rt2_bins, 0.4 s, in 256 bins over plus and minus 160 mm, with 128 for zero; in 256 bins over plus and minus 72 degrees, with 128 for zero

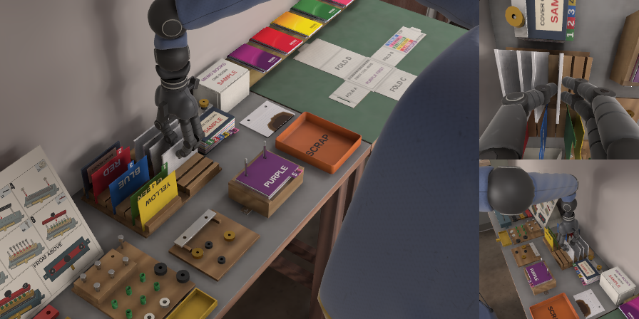R 833 5 894, -1 0 -100, -95 -30 1, 5, tips 0 -14 177, 15 14 179, -15 13 178. Base. Camera -295 657 2028, 59 -44 -67, -59 -81 0

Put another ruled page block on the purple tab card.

0 128 128 126 128 128 128 255 128 133 126 128 124 126 128 124 126 128 128 128
